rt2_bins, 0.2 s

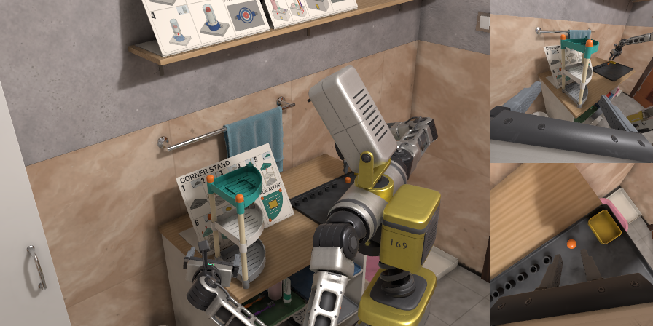R 365 -650 78, 26 -24 -94, -68 -73 0, 35. L 356 320 294, 48 -84 -24, -88 -45 -17, 110. Base. Camera -363 1192 1171, 50 -73 -47, -84 -54 -6

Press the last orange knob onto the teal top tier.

0 129 127 127 128 128 128 173 128 128 128 128 128 128 0 128 128 128
